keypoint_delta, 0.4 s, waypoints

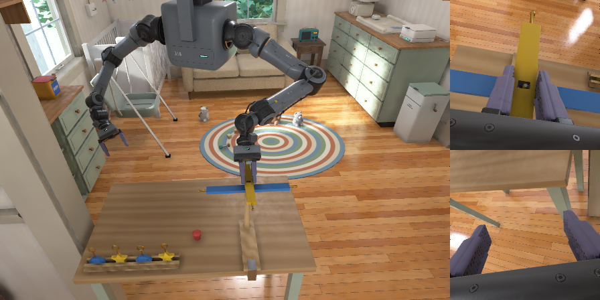R -574 833 1190, 49 60 -64, -87 30 -39, 94. L 65 680 761, 3 63 -77, -100 0 -4, 29. Base. Camera 937, -2 58 81, 100 3 0

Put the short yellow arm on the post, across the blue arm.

R500500500 L500516501528500501469500498 B500500500
